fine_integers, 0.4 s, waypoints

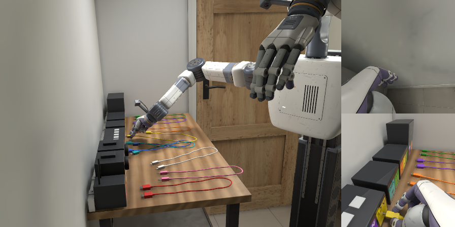R 407 -701 40, 52 -33 -79, -53 -85 0, 1, tips 12 34 124, 18 55 126, 6 45 63, -10 43 56, -22 42 50. L 601 170 433, 0 0 -100, -100 0 0, 96, tips 15 12 123, 21 -106 124, 4 -106 125, -13 -107 122, -28 -104 102. Base. Camera 1104 463 551, -61 -74 -29, -77 64 -2
40707,-70099,3997,27008,-7784,9266,114,1248,3388,12379,1768,5516,12572,642,4487,6277,-1025,4270,5591,-2178,4176,5046,60110,17024,43282,22215,-22210,8,9600,1508,1200,12308,2108,-10565,12424,400,-10619,12530,-1252,-10691,12154,-2812,-10437,10222,0,0,0

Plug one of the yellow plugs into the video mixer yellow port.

41324,-70197,3920,27022,-7763,9273,27,2201,5695,11459,2133,3123,11379,636,4458,6329,-1064,4219,5558,-2082,4047,5149,60160,17025,43256,22212,-22208,2,9600,1508,1200,12308,2108,-10565,12424,400,-10619,12530,-1252,-10691,12154,-2812,-10437,10222,-36,19,-4
